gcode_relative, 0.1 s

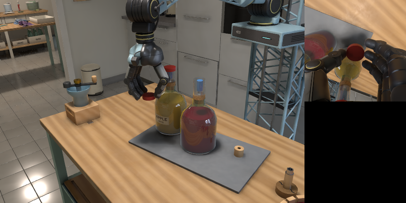R 919 334 228, -1 0 -100, 65 -76 -1, 42, tips 0 -33 176, 30 30 178, 0 32 178, -30 30 178. Camera 1283 1158 600, -38 -83 -42, -90 43 -5

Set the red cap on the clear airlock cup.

G91 G1 X-10.4 Y5.2 Z17.4 A-0.2 B-0.1 C0.6 S27.4
